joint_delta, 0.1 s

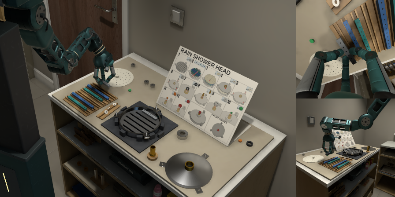R joints -7 25 69 -40 -92 -95, 529 -19 92, 0 0 -100, -16 99 0, 14, tips 0 -14 152, 17 10 153, -11 6 152. Torso joints 797. Base. Camera -820 -784 1171, 74 29 -61, 39 -92 3

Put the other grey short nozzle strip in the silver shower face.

R546449620506464411486t500502499i494496497m503498498 B500500500
